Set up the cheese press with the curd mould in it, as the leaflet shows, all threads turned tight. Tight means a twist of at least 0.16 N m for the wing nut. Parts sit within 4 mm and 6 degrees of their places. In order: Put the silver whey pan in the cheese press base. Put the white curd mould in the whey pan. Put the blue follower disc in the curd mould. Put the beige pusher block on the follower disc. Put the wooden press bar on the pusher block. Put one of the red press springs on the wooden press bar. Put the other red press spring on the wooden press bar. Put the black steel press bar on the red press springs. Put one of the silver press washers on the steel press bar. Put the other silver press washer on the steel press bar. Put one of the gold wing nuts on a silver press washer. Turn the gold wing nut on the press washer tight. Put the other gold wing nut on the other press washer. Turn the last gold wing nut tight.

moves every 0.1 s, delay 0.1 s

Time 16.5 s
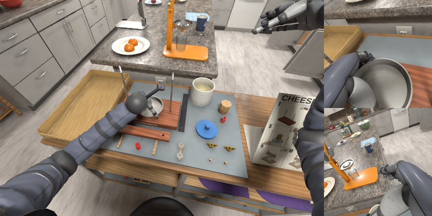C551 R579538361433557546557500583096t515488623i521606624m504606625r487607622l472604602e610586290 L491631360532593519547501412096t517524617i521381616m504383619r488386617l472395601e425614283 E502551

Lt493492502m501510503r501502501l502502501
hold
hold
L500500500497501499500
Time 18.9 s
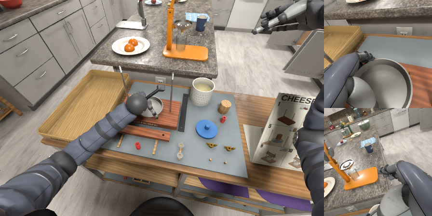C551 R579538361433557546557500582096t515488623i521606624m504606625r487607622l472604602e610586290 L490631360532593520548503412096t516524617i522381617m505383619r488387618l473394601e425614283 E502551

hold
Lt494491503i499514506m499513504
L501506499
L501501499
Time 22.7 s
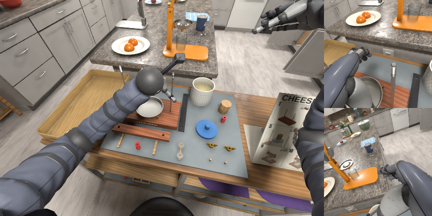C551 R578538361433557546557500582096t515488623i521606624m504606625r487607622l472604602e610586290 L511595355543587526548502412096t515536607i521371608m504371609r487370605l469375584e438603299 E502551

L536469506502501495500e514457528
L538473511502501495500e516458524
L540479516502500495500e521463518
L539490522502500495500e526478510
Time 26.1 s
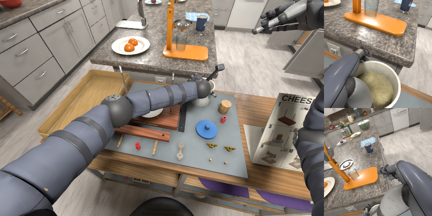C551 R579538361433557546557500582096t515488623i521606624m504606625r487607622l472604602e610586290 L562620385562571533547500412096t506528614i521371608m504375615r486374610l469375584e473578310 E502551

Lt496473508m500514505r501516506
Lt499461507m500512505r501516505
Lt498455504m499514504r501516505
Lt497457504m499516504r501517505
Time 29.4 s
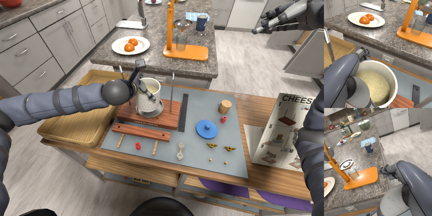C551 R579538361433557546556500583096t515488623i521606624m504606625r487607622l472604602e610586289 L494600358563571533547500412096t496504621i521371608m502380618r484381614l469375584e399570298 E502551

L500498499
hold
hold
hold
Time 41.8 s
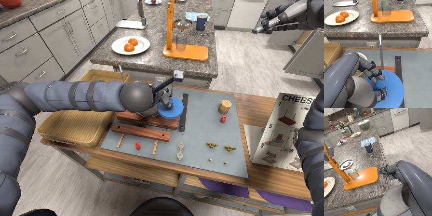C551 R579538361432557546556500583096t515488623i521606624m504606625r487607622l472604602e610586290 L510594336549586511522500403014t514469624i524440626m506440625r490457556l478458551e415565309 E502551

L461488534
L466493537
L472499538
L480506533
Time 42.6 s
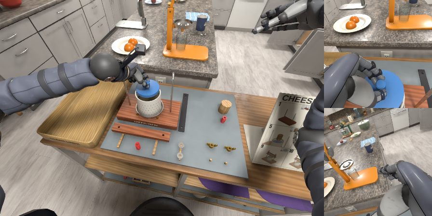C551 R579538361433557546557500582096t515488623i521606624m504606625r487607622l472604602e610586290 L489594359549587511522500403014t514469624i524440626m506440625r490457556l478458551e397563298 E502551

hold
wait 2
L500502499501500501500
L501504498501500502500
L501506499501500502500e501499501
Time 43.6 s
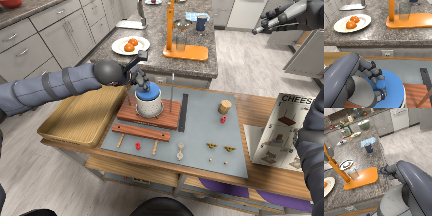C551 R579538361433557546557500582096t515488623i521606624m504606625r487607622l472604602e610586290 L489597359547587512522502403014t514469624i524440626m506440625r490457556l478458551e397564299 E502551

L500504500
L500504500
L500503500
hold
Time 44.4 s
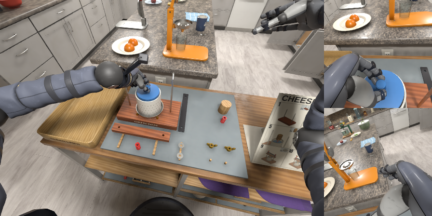C551 R579538361433557546557500583096t515488623i521606624m504606625r487607622l472604602e610586290 L490600359547587512522502403014t514469624i524440626m506440625r490457556l478458551e397565298 E502551

L499514500
L500515500499500500500
L500513500
L500508500
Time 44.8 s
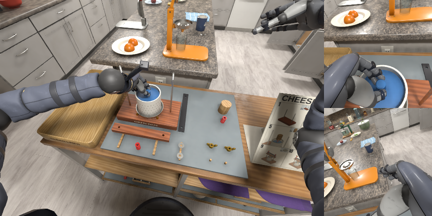C551 R579538361433557546557500583096t515488623i521606624m504606625r487607622l472604602e610586290 L490606359547588511522501403014t514469624i524440626m506440625r490457556l478458551e398568298 E502551

L499504500
hold
hold
hold
Lt503484495i498510497m500507497
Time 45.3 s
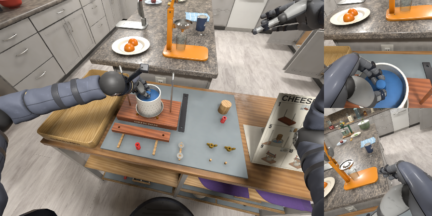C551 R579538361433557546557500582096t515488623i521606624m504606625r487607622l472604602e610586290 L489608359547588511522501403014t514469624i524440626m506440625r490457556l478458551e398569297 E502551

Lt501494499i499503499m500502499
Lt500501500i500499500m500499500
Lt500502500i500498500m500498500
Lt500503500i500497500m500497500
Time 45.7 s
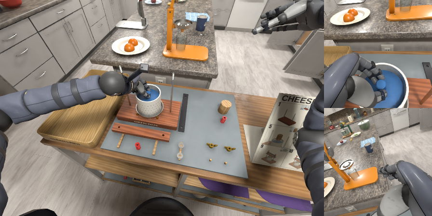C551 R579538361433557546557500583096t515488623i521606624m504606625r487607622l472604602e610586290 L489608359547588511522501403017t514471625i524438626m506439625r490457556l478458551e398569297 E502551

Lt500504500i500496500m500496500
Lt500508500i500491500m500491500r500502504l500501504
Lt500505500r500501504l500501503
Lr500502507l501502506
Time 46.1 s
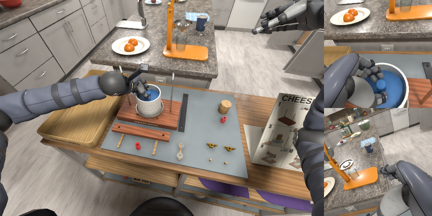C551 R579538361433557546557500583096t515488623i521606624m504606625r487607622l472604602e610586290 L489608359547588511522501403030t514477625i524432626m506432625r490458558l478459553e398569297 E502551

Lt501500500m501498500r500500504l500500503
Li500500499r500500503l500500503
Lr500500502l500500502
Lr500500502
hold
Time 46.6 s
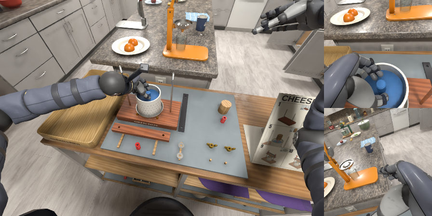C551 R579538361433557546557500583096t515488623i521606624m504606625r487607622l472604602e610586290 L489608359547588511522501403034t515478625i524429625m507429625r490459564l478460558e398569297 E502551

Lr500500502l501500501
L501499499t500504500i500496500m500496500
L501491498t500513500i500487500m500487500r500501501
L502481497t500520500i500480500m500480500l500501501e500490503
L507473501t500517500e505486508
L514470508i500491500e511485513
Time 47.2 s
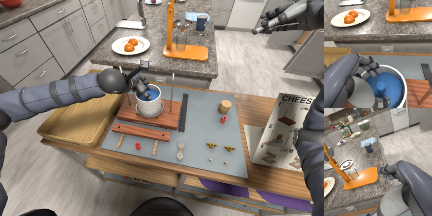C551 R579538361433557546557500583096t515488623i521606624m504606625r487607622l472604602e610586290 L490604358547588512523501403057t515489625i524417625m507417626r490460566l479461559e398567298 E502551

L525474518500501499500e524488520
L535481526e534493524
L541486528500501499500e541494525
L543489527500501498500e542495522
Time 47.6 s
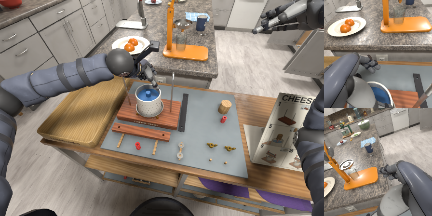C551 R579538361433557546557500582096t515488623i521606624m504606625r487607622l472604602e610586290 L500592366548587511522500402076t515499625i524408625m507408625r490460566l478461560e408562306 E502551

L545492522500502498500e543496519
L547494518501502498500e544498516
L549498514501502497500e543501512
L550501510501502496500e542501509
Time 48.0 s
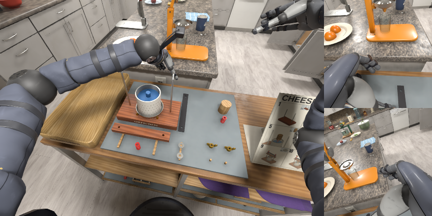C551 R579538361433557546557500582096t515488623i521606624m504606625r487607622l472604602e610586290 L520589376550586509519500402076t515499625i524408625m507408625r490460566l478461560e427560315 E502551

L551505504501503496500
L550508499501503496500
L548513494501504496500
L546517489501504495500
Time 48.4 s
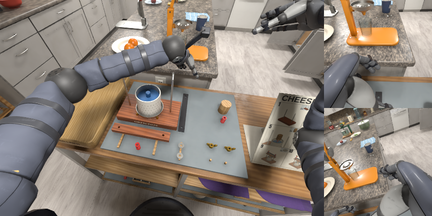C551 R578538361433557546557500582096t515488623i521606624m504606625r487607622l472604602e610586290 L542590378555583507514499401076t515499625i524408625m507408625r490460566l478461560e445562318 E502551

L543522485501504495500e528515496
L540526483501504495500e525514495
L535531482501505494500e520511496
L530535481500506494500e514515494
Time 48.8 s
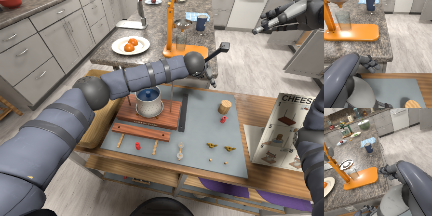C551 R578538361433557546557500582096t515488623i521606624m504606625r487607622l472604602e610586290 L562600372561579504508500400076t515499625i524408625m507408625r490460566l478461560e459568316 E502551

L523538484500505494500e511522492
L516538487500505494500e508525491
L509533492501504495500e504522492
L504525497501503496500
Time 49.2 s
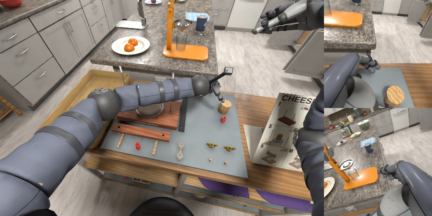C551 R578538361433557546557500582096t515488623i521606624m504606625r487607622l472604602e609586290 L573616365568573499499499400076t515499625i524408625m507408625r490460566l478461560e464576313 E502551

L502513499
L500504499
hold
hold
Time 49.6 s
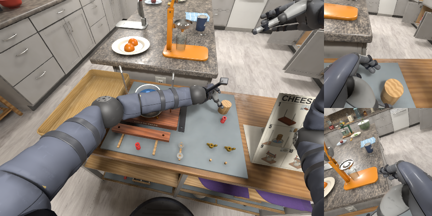C551 R579538361433557546557500582096t515488623i521606624m504606625r487607622l472604602e610586289 L575623364571571498496500400076t515499625i524408625m507408625r490460566l478461560e465581311 E502551

hold
hold
L505504500t500496500i500505500m500505500
L511510500
L515514499t500496500i500505500m500505500
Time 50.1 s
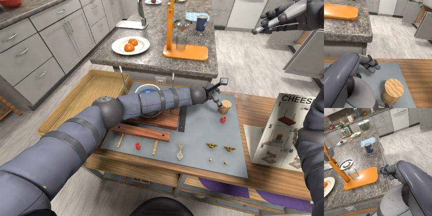C551 R579538361433557546557500583096t515488623i521606624m504606625r487607622l472604602e610586290 L575623364571571498496500400075t515498625i524409625m507409625r490460566l478461560e466581311 E502551

L515516499t499500500i500501500m500501500
L515515499t500494500i500503500m500503500r500500499l501499499
L513512500t500498500i500501500m500501500r501500500l501500500
L509509500t500495500i500503500m500503500r500500499l501500499
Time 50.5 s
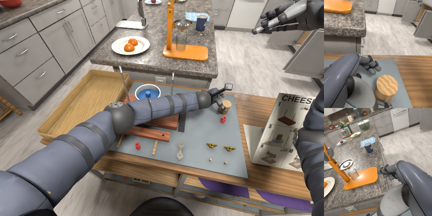C551 R578538361433557546557500582096t515488623i521606624m504606625r487607622l472604602e609586290 L582630364571571498496500400066t515495625i524413625m507413625r490460566l478461560e474584308 E502551

L506507500t500501500i500499500m500499500r500500501l500500501
L503504500t500501500i500499500
L501501500
hold
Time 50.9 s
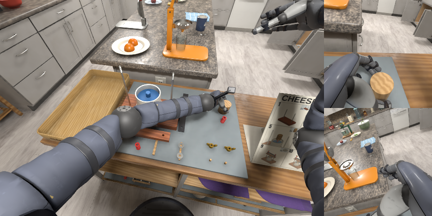C551 R578538361433557546557500582096t515488623i521606624m504606625r487607622l472604602e609586290 L585633364571571498496500400063t515492625i524414625m507414625r490460566l479461560e479585305 E502551

hold
Lt500493500i500509500m500509500
Lt500489500i500512500m500512500
Lt500489500i500512500m500512500
Lt500490500i500505500m500505500
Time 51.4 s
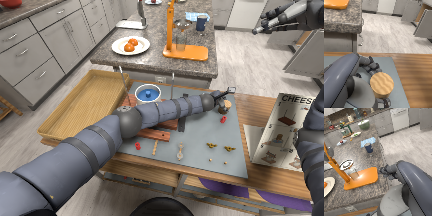C551 R579538361433557546557500582096t515488623i521606624m504606625r487607622l472604602e610586290 L585633364571571498496500400048t515486625i524423625m507423625r490460567l479461560e479585305 E502551

Lt500499500i500501500m500501500r500500499l500500499
Lt501492498i499503499m500504498r500500498l500500498
Lt501486497i499507498m499507497r500500497l501500497
Lt501483497i499508499m499508498r500500497
Lt501482497i500509499m500509498r500500497l501499497
Lr500500497
Lm500509498r500500497l501500498
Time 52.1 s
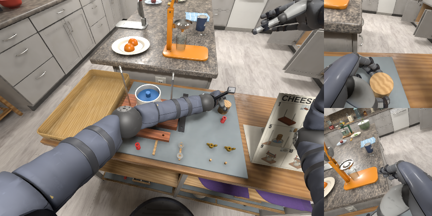C551 R579538361433557546557500583096t515488623i521606624m504606625r487607622l472604602e610586290 L585633364571571498496500400044t515484624i523425625m506425625r490460563l479461557e479585305 E502551

Lr500500497l500500498
hold
L500494500r500499497l500500498
L499485500500499500500
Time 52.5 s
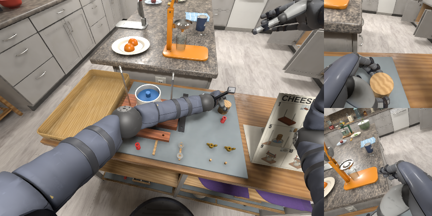C551 R579538361433557546557500583096t515488623i521606624m504606625r487607622l472604602e610586290 L585633364571571498496500400044t515484624i524425625m506425625r490460559l479460554e479585305 E502551

L496475503500497500500l500499498e491488509
L490466507500495500500e487482513
L484460510500494500500r499499499
L478458513500493500500
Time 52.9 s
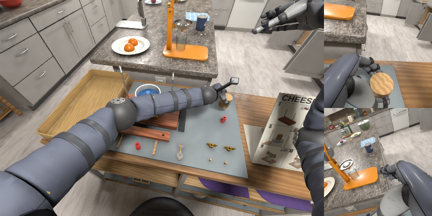C551 R578538361432557546556500583096t515488623i521606624m504606625r487607622l472604602e609586290 L582621366571571502502501400044t515484624i524425625m506425625r490459557l478459552e475580309 E502551

L473458515499492500500e478480513
L470459515500492500500r500499499l500499499e474471514
L467462513500493500500e472471513
L464465511500493500500e469479509
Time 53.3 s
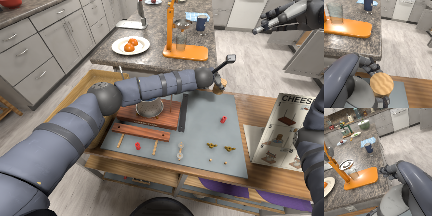C551 R579538361432557546556500583096t515488623i521606624m504606625r487607622l472604602e610586289 L570602373570571510514501401044t515484624i524425625m506425625r490458556l478459551e465570315 E502551

L461466509500493500500e469483507
L458468508500494500500e466484505
L456472505500494500500e463487502
L455475502500494500500
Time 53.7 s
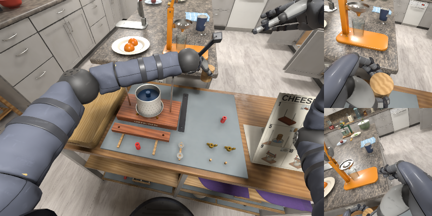C551 R579538361432557546556500583096t515488623i521606624m504606625r487607622l472604602e610586290 L552588377568571518524501403044t515484624i524425625m506425625r490458556l478458551e451562318 E502551

L453478499500494500500
L451482496499494500500
L451486493499495500500
L450491490500495500500
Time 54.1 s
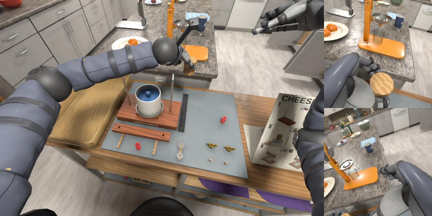C551 R579539361432557546556500583096t515488623i521606624m504606625r487607622l472604602e610586289 L531579376567571524533500406044t515484624i524425625m506425625r490458556l478458551e434559317 E502551

L450496487500495500500
L451500484500495500500e457500483
L452506481500496501500e458500480
L453511479500496501500e458505476
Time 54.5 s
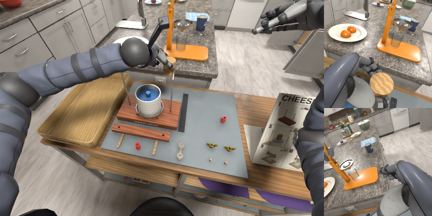C551 R579538361432557546556500583096t515488623i521606624m504606625r487607622l472604602e610586290 L509577370565570529541501409044t515484624i524425625m506425625r490458556l478458551e415559310 E502551

L458516478499496500500e463508475
L464521479499497500500e468509475
L474523484500498500500e476510479
L486522490500498500500e487510487
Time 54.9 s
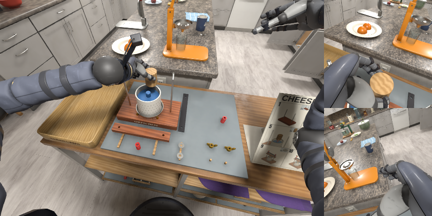C551 R579538361432557546556500583096t515488623i521606624m504606625r487607622l472604602e610586290 L492585361563571532545501411044t515484624i524425625m506425625r490458556l478458551e398562300 E502551

L494516495
hold
hold
hold
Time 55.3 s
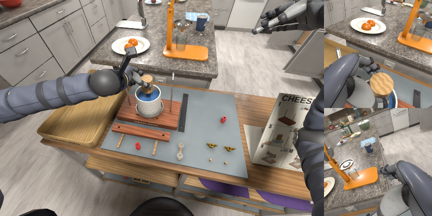C551 R579538361433557546557500583096t515488623i521606624m504606625r487607622l472604602e610586290 L489591359562571533547500412044t515484624i524425625m506425625r490458556l478458551e394565296 E502551

Lt502482497i498509498r500499500
L500501500
L501503500
L501504500
L500505500
